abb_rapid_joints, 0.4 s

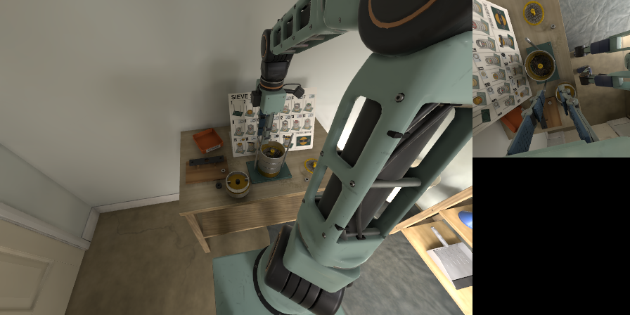R joints 37 11 33 110 -7 61 -92, 440 -53 261, 0 1 -100, -100 -2 0, 35. Torso joints 340. Base. Head -10 50. Camera -5 122 692, 63 -11 -77, -17 -98 0
MoveAbsJ [37.3,11.2,33.2,110.1,-6.5,60.8,-92.4], vmax, fine, tool0;
g_MoveTo 34.9;
Set_torso [340.1];
Set_base [0.0,0.0,0.0];
Set_head [-10.0,50.0];

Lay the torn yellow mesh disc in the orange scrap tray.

MoveAbsJ [38.5,21.3,28.7,108.5,-12.5,53.4,-95.0], vmax, fine, tool0;
Set_base [-0.1,0.0,0.0];
